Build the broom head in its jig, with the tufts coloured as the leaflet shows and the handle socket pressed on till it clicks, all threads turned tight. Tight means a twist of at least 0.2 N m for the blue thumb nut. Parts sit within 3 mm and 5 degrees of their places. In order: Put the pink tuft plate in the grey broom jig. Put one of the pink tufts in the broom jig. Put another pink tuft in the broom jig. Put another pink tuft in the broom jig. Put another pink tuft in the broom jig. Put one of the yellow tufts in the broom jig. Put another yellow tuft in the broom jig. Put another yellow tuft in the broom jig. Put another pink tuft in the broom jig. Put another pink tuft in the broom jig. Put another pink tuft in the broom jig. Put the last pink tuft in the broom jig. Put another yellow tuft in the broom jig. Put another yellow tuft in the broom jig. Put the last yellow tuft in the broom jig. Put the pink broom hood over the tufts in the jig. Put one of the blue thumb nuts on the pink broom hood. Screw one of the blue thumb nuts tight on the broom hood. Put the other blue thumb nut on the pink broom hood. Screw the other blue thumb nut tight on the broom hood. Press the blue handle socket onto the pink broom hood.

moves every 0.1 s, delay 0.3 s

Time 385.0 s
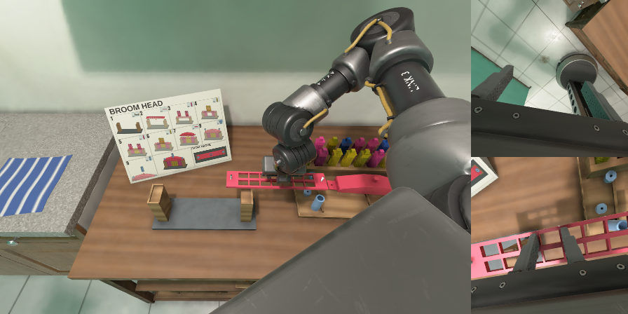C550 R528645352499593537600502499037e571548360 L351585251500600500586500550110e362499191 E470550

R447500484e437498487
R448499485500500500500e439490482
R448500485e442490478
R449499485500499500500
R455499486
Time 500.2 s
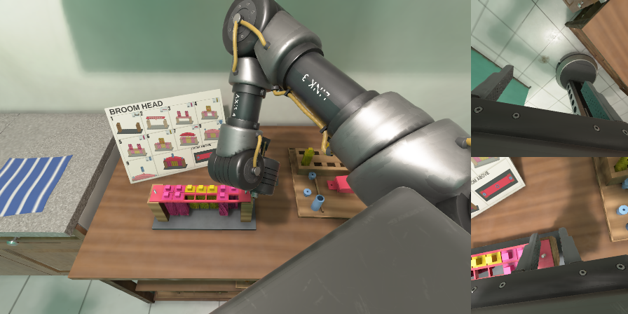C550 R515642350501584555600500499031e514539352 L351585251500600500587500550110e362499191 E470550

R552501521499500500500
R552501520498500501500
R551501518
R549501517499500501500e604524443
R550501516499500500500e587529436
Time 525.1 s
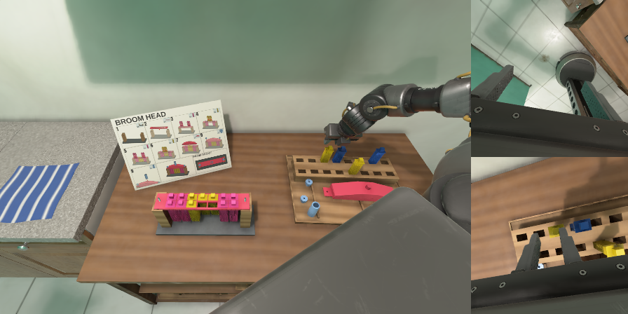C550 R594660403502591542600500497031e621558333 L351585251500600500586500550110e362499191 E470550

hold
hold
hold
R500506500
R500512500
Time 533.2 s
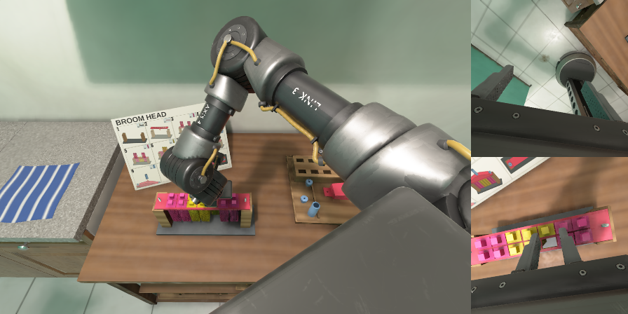C550 R486654342500590543600500500031e504548348 L351585251500600500587500550110e362499192 E470550

R552501517e568509519
R552501517e577510513
R553502517e585512506
R553501518e589514497
R553501517500501500500e596518486 Le501501500
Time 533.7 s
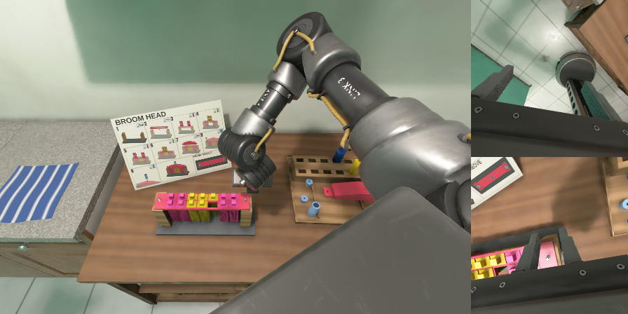C550 R514655352500591542600500499031e536550360 L351585251500600500587500550110e362499191 E470550

R553501517e598518473
R554500518e590508465
R554502517501500500500
R552500518
R552501517
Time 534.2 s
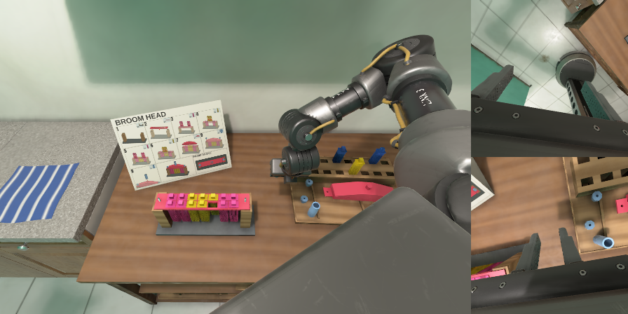C550 R542656361501591542600500498031e585558356 L351585251500600500587500550110e362499191 E470550

R552501518500500500500
R552501518
R552501517
R552501517
R551501517500501500500
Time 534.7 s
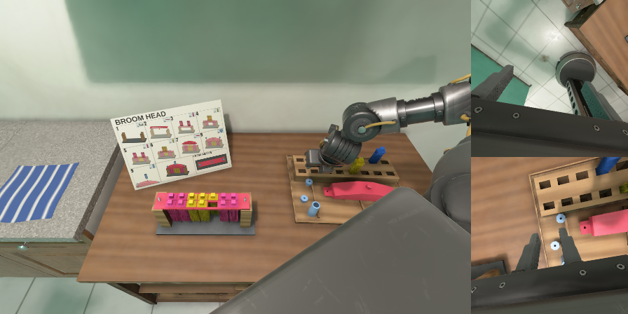C550 R574656372501591542600500498031e624557330 L351585251500600500586500550110e362499191 E470550

R552500517
R552500517
R551501517
R549502517
R541506514
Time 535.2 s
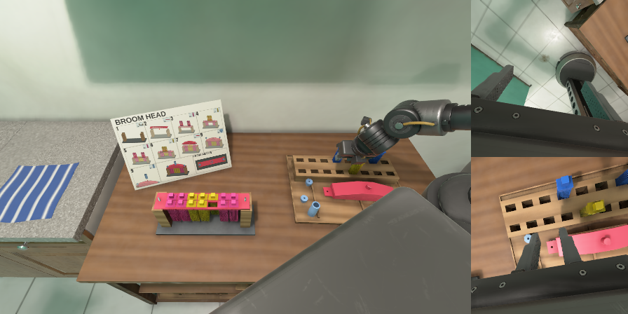C550 R599656381502591542600500497031e633555318 L351585251500600500586500550110e362499191 E470550

R530511510501501500500
R516513505
R506511502
R501507500
hold
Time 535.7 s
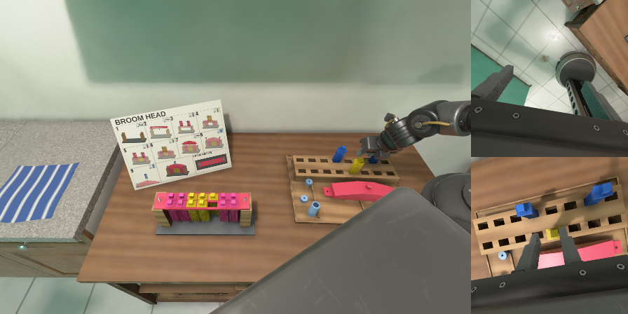C550 R620660388502591542600500496031e635555314 L351585251500600500586500550110e362499191 E470550

hold
hold
R499506500
R499512500500499500500
R500514500
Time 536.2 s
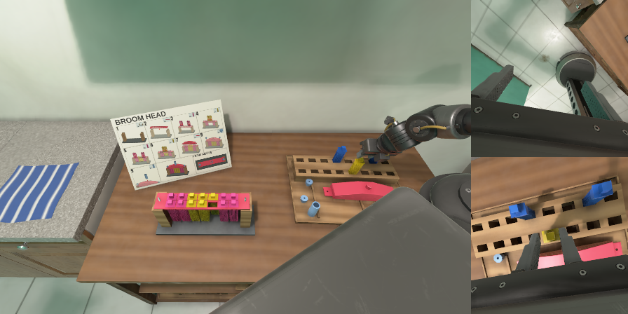C550 R621662388502591542600500496031e634555316 L351585251500600500586500550110e362499191 E470550

R500511500
R500507500
hold
hold
R500499499500500500469
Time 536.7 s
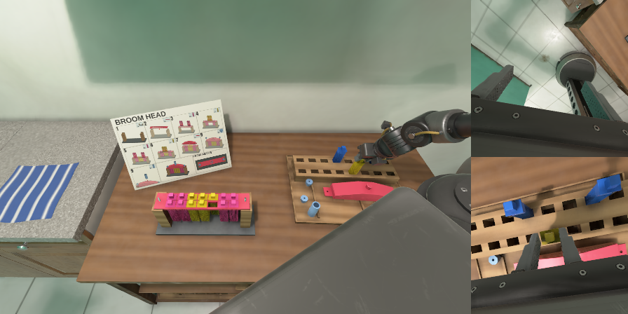C550 R621668388501591542600500497031e632557319 L351585251500600500587500550110e362499191 E470550

hold
hold
hold
hold
hold
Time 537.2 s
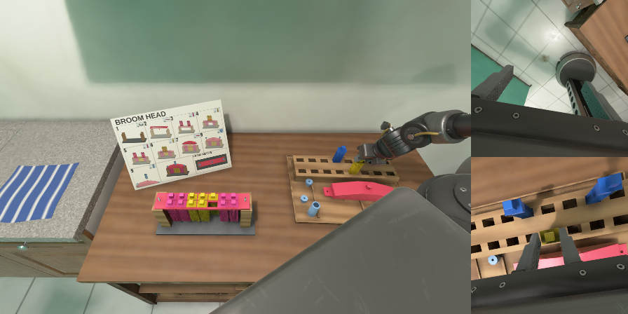C550 R621668388501591542600500497023e632557319 L351585251500600500586500550110e362499191 E470550

R500499500
R500492500
R500483500
R500468500
R500455500
R500447500
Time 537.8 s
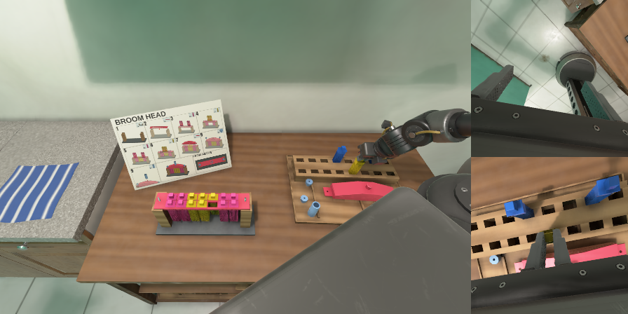C550 R621666388501591543600500497013e633557318 L351585251500600500586500550110e362499191 E470550

R499445499
R493446498
R485449495
R472458491e503500493
R460470486
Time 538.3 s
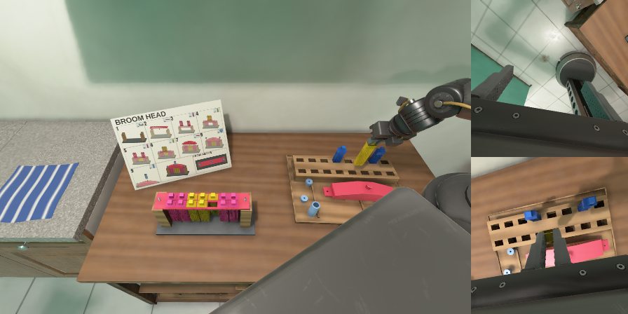C550 R620638388501590543600500497013e640551305 L351585251500600500586500550110e362499192 E470550

R452485484
R448495482499499500500
R446499482
R446500481
R446501481
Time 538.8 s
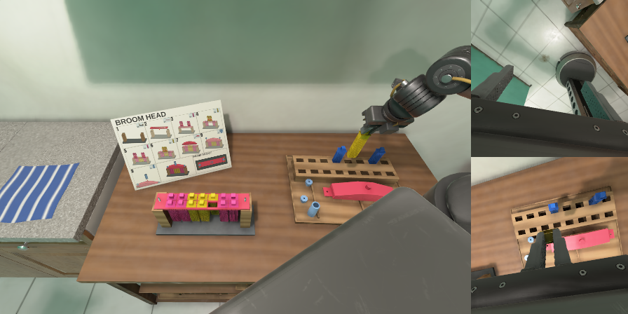C550 R602625381502590543600500497013e640551305 L351585251500600500586500550110e362499192 E470550

R447501481
R453500483
R457501485e469497538 Le500500499
R457501485e462485541 Le500500500
R453499485500499500500e449473547 Le500500500
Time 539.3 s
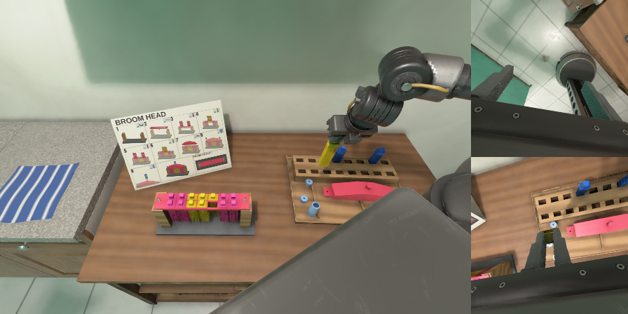C550 R574624371501590543600500498013e631552322 L351585251500600500586500550110e362499191 E470550

R450499482e435468549
R448500481e422466546
R446500481e409462539
R446500481e402459528
R448499480e399461514
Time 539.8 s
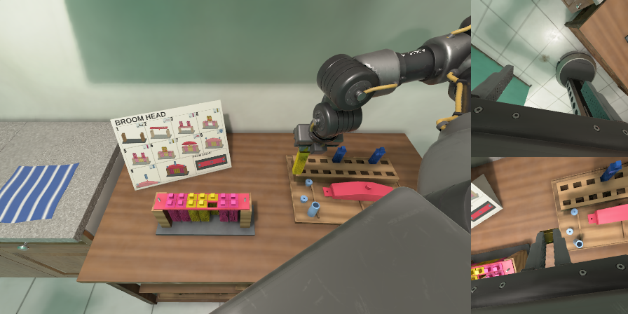C550 R549625362500590543600500499013e606543345 L351585251500600500587500550110e362499191 E470550

R448499480e405471504
R448499480e415484496
R448500481e427492491
R447500481e433495486
R447500481500499500500e440497484
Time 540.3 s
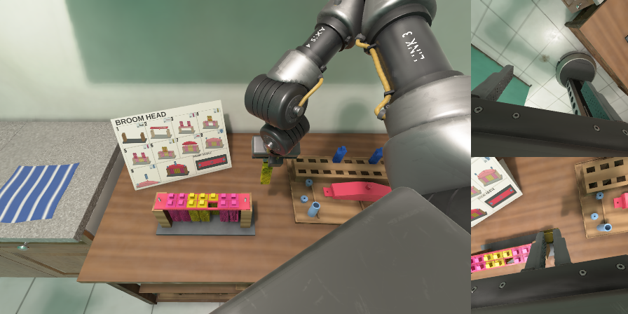C550 R521625352501590543600500499013e554524358 L351585251500600500587500550110e362499192 E470550

R449500481e445494479
R451500482e449488474
R458503484e458494477
R469510489e471507487
R481516493e480514494
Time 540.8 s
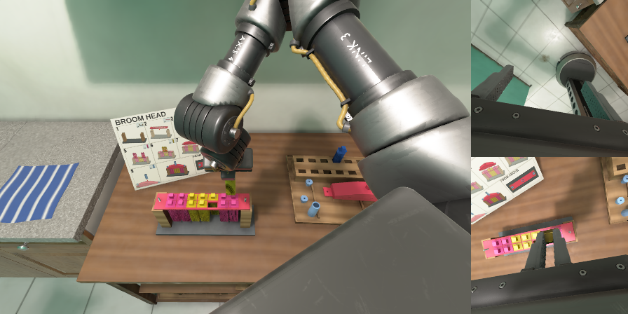C550 R492624342501590543600499500013e518520349 L351585251500600500586500550110e362499191 E470550

R492516498
R499512501
hold
R501501499
hold
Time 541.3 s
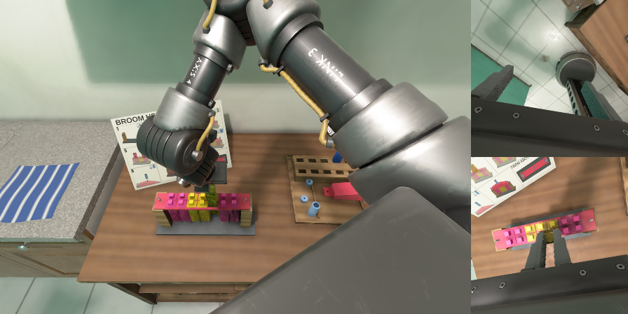C550 R480631338501590543600500500013e503523342 L351585251500600500586500550110e362499191 E470550

hold
R500502500
R500505500
R500509500
R500514500
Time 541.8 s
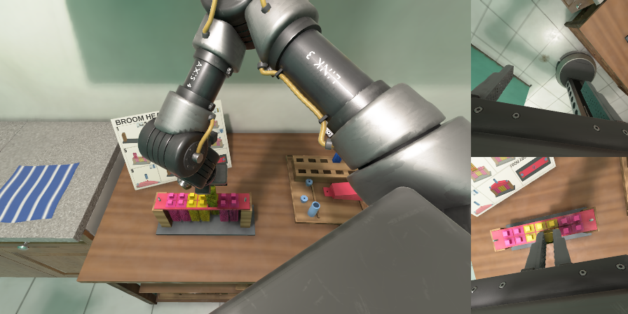C550 R481632338500590543600500500013e502525343 L351585251500600500586500550110e362499192 E470550

R500525499
R500535500
R501542501
R501544500e494539501
R501538500
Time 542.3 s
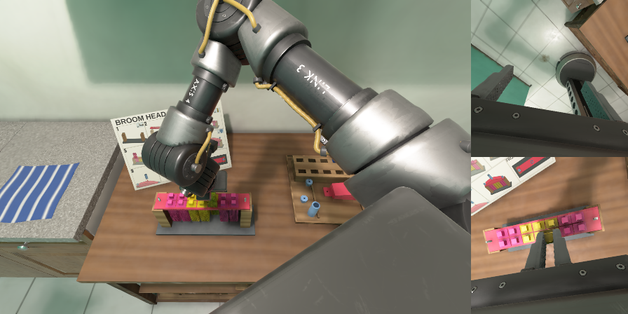C550 R480641337501590543600499500013e500531343 L351585251500600500586500550110e362499192 E470550

R500527500e502530504
R500518500e507524507
R501512500500500501511e507517505
R501506501e504508502
Re502502502
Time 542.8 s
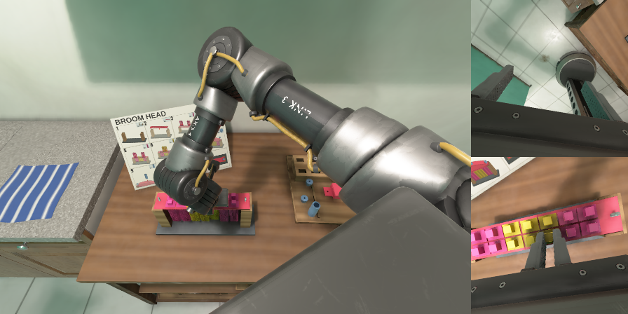C550 R481660338501591542600499500013e499551344 L351585251500600500586500550110e362499191 E470550

hold
R500500499
hold
hold
hold
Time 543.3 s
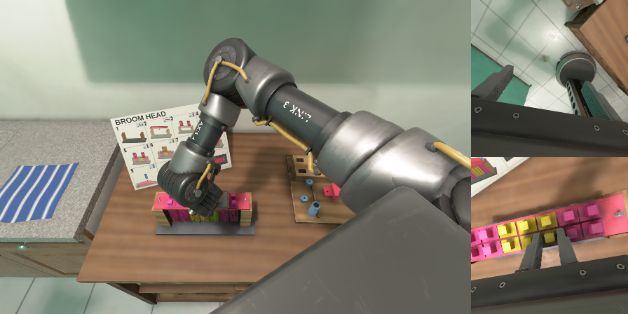C550 R481662338500591542600500500024e500555346 L351585251500600500586500550110e362499191 E470550

R501493500
R504485501500500500516
R515480503
R528482505499500500500
R541490509499501500500
R551498511
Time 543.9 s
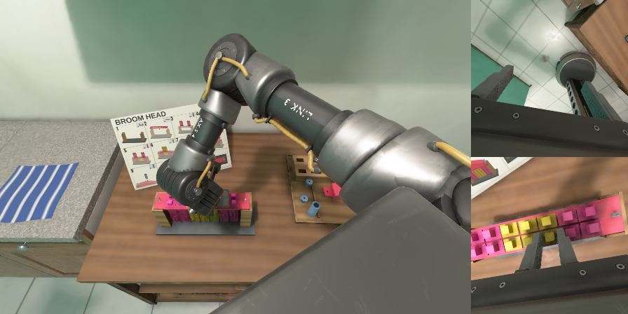C550 R481659338500591543600500500024e501553346 L351585251500600500586500550110e362499191 E470550

R554502512499501500500
R555503511498501500500
R555503510e565509520
R554503510499502500500e572510516
R554503510e582513509
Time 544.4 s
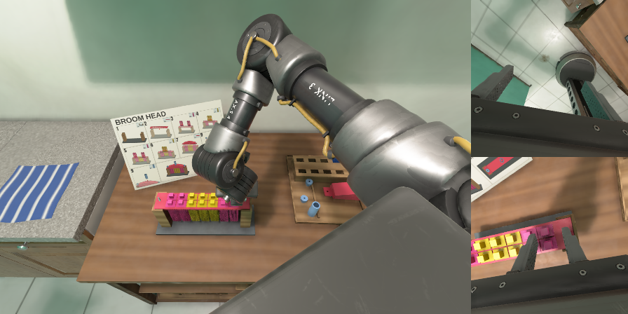C550 R506655343500591541600500498040e525550358 L351585251500600500587500550110e362499191 E470550

R555503511499501500500e596513500
R555503511499501500500e607517487
R555502511499501500500e610518471
R554502511499501500500e605514459
R555502511499501500500e596507449
